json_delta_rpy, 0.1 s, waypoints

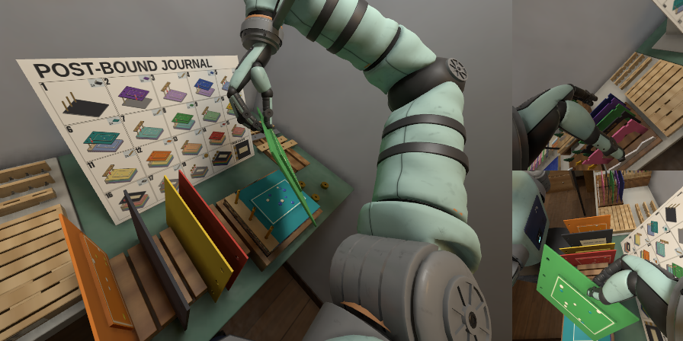R 386 -279 259, -74 -14 -66, 34 76 -55, 0, tips 13 35 104, 16 46 106, 3 44 104. L 430 270 233, 0 0 -100, -100 0 0, 81, tips 13 10 103, 18 -89 104, 3 -90 105. Base. Head -44 32. Camera 223 -63 411, 41 -59 -69, -66 -72 22

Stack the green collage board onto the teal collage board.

{"right": {"position": {"x": 1.3, "y": -10.7, "z": -6.6}, "rotation": {"roll": -3.0, "pitch": 2.9, "yaw": -3.4}, "thumb": {"thumb_x": 2.9, "thumb_y": 20.7, "thumb_z": -9.9}, "index": {"index_x": 0.1, "index_y": -12.7, "index_z": -5.4}, "middle": {"middle_x": 0.3, "middle_y": -6.9, "middle_z": -3.8}}, "left": {"position": {"x": 0.1, "y": 0.7, "z": -0.2}, "rotation": {"roll": 0.1, "pitch": 0.0, "yaw": 0.0}}, "base": {"forward": 0.1, "left": 0.1, "turn_left": 0.0}}
